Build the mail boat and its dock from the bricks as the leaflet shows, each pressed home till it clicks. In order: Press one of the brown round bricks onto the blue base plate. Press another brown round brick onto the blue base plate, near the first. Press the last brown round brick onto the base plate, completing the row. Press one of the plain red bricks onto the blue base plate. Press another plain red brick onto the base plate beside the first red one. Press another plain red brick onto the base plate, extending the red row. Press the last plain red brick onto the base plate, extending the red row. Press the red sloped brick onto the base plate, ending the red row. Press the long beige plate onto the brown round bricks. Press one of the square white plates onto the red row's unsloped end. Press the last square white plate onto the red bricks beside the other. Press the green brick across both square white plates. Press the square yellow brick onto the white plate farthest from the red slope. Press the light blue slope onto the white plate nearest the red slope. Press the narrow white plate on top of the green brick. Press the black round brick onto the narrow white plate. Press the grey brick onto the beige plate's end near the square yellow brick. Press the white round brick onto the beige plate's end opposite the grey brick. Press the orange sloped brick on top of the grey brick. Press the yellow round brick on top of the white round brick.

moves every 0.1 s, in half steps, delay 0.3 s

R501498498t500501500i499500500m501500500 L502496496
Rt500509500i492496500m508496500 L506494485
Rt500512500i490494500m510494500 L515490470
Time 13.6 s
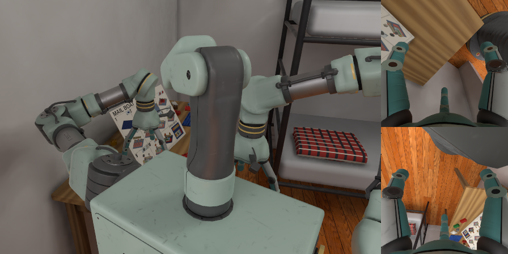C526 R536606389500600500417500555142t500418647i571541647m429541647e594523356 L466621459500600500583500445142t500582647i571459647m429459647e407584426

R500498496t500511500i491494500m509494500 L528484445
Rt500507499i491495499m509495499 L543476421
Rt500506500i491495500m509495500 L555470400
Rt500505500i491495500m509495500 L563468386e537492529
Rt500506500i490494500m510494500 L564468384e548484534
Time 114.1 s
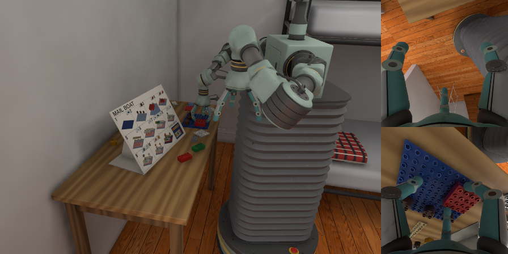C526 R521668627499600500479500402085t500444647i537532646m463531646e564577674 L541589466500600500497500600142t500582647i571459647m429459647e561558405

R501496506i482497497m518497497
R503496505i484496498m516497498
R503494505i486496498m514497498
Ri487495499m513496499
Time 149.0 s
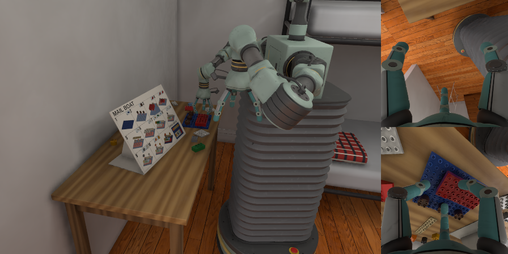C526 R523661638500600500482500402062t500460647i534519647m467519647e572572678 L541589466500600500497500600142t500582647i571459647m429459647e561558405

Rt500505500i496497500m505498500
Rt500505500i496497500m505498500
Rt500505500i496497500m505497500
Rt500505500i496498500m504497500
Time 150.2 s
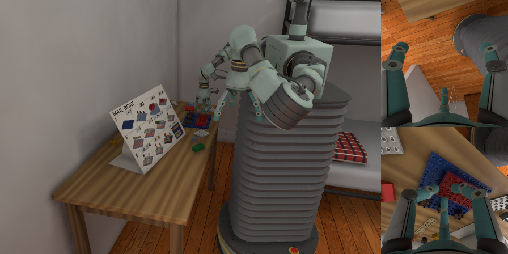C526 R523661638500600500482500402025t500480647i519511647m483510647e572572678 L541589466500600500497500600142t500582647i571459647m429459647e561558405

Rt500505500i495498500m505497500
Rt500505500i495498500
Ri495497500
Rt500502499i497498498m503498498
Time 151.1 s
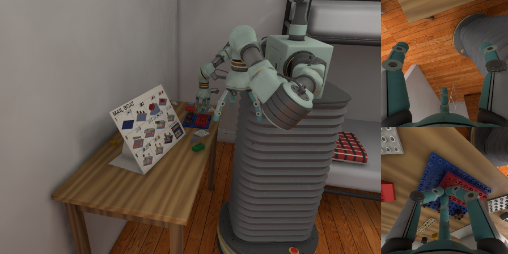C526 R523661638500600500482500402003t500490646i509505646m492504646e572572678 L541589466500600500497500600142t500582647i571459647m429459647e561558405

R500504500
R500512500
R501520502
R503520501
R503518501
R505518501
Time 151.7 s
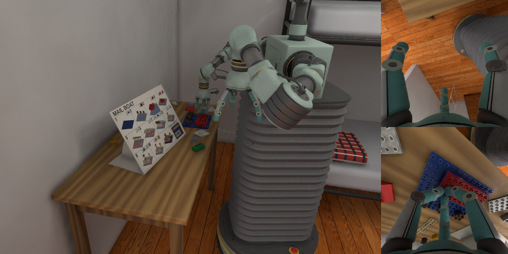C526 R522662638500600500482500402003t500490647i508505647m492505647e572572678 L541589466500600500497500600142t500582647i571459647m429459647e561558405

R507516503
R507518503i502500500
hold
Ri503500501
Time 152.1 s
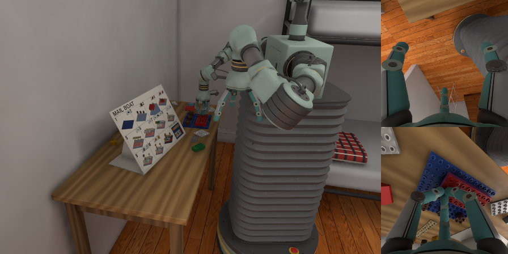C526 R522664638500600500482500402002t500491646i507505646m492505647e571573678 L541589466500600500497500600142t500582647i571459647m429459647e561558405

Ri504500501
Rt500499501
Ri504500502
Ri505501502
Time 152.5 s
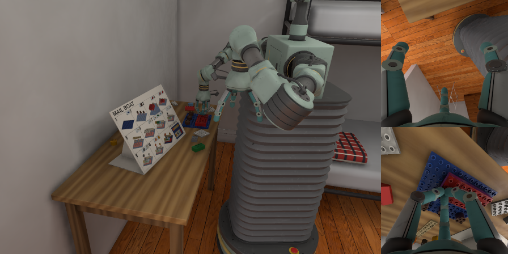C526 R522665638499600500482500402001t500491646i506505646m492505646e571573678 L541589466500600500497500600142t500582647i571459647m429459647e561558405

R509516499
R508518502t500498501i505501503
R508520502i506501503m499501501
hold
Rm499501502
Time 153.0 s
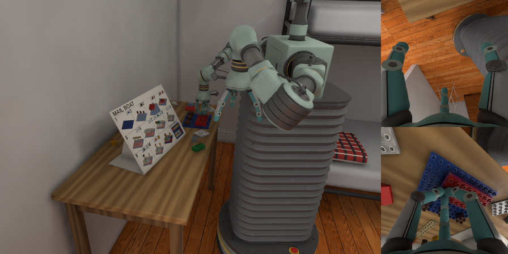C526 R522665638499600500482500402001t500491646i506504645m492505646e571573678 L541589466500600500497500600142t500582647i571459647m429459647e561558405

Ri507501504
hold
Ri508502504
Rm498502502
R509522504
R509524504i509502504
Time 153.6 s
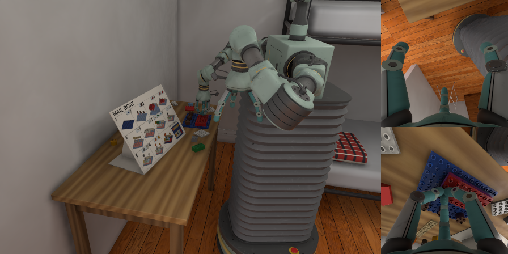C526 R522665638499600500482500402001t500490647i506504646m492504646e571574678 L541589466500600500497500600142t500582647i571459647m429459647e561558405

hold
Rt500499501i509502504
R508522505i510502504m497502503
hold
Ri510503504
Rt500499501i511503504m497503503
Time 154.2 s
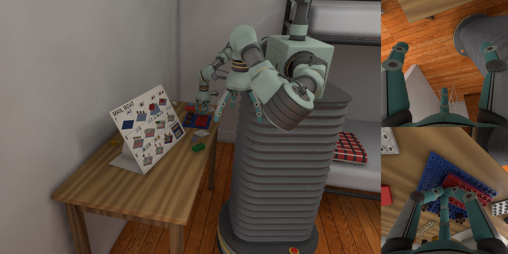C526 R522665638499600500482500402001t500491646i507504646m493504646e571574678 L541589466500600500497500600142t500582647i571459647m429459647e561558405

R509524504m496503503
R509526504i511502505
R508528502i511502505
R509528504501500497500m495502503
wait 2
R508516502i512502505m494502503
R504506500
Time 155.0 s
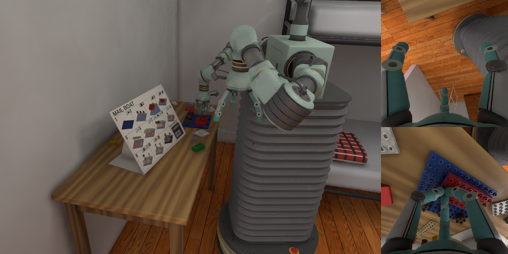C526 R522665638499600500482500402001t500491646i507505646m493505646e571574678 L541589465500600500497500600142t500582647i571459647m429459647e561558405

R503496498
R502488496i513502505
R502480496m495502503
R505474497t500495501i514504504m494503502
R503464498t500491500i516507501m490506500
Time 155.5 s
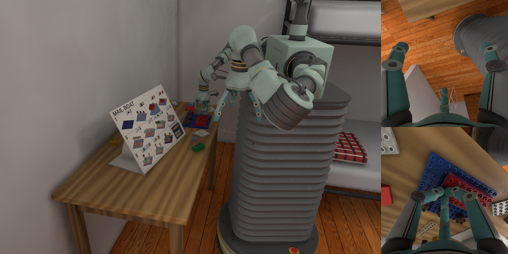C526 R522665638499600500482500402002t500491647i507505647m492505647e571574678 L541589466500600500497500600142t500582647i571459647m429459647e561558405

R503460498t500493499m494503498
R500466500i498502497m499501498
R502478499i491499497
Rm502499499
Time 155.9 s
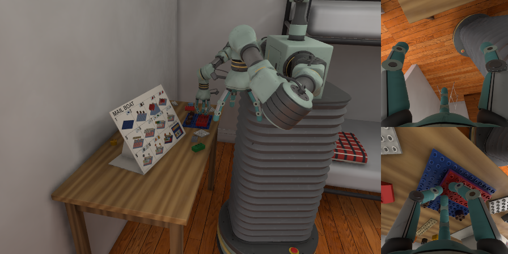C526 R522662638500600500482500402021t500485648i522508651m485508649e572572678 L541589466500600500497500600142t500582647i571459647m429459647e561558405

R502494499i494498498
hold
hold
R498478508503498501500t500492500i507504500m493504500
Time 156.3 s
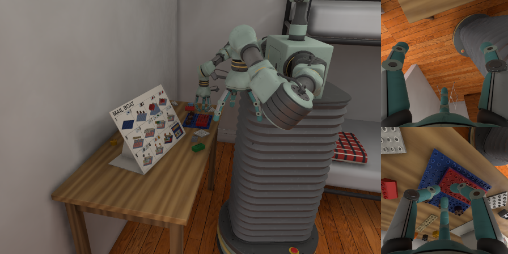C526 R522658638500600500482500402023t500482647i518510648m483509647e573571679 L541589466500600500497500600142t500582647i571459647m429459647e561558405

R492460521507496500500t500483500i515508500m486509500
R477450547519494500500t500477500i521512500m479512500
R465456573528490499500t500475500i523513500m477513500
R455468591535486500500t500482500i517510500m482510500
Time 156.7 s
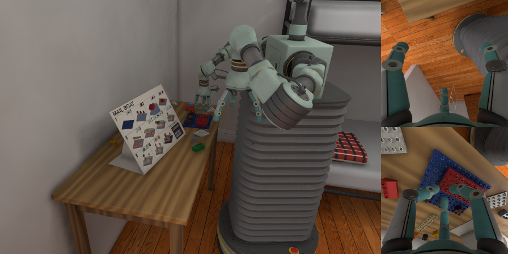C526 R522657638500600501482501402029t500477647i519511646m481511647e573571679 L541589466500600500497500600142t500582647i571459647m429459647e561558405

R449480601538484498500
R449488604540484497500
R448494607540484497500
R451498605540486497500t500499500e462504483
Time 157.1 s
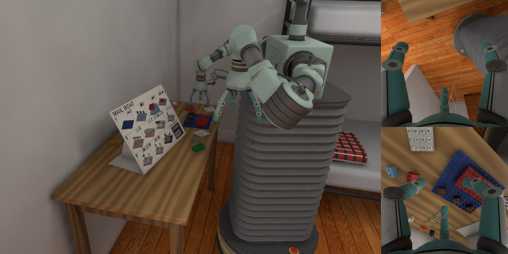C526 R517650650500599515488514402084t500449647i543525647m457525647e572568679 L541589466500600500497500600142t500582647i571459647m429459647e561558405

R452502602538486498500
R458510589534488498500
R467520572528490497500
R478528549520492497500
